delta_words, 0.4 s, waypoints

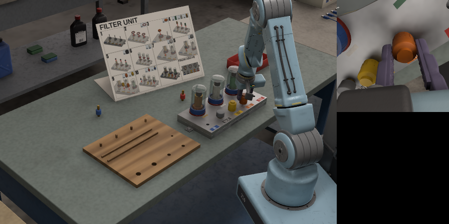R 308 1009 1667, -5 98 19, 96 -1 28, 28. Base. Camera 1918, 2 55 84, 100 -4 0

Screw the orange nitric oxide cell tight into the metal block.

R right 1 down 1 away 11 cw 48 tipleft 1 close 10 B500500500
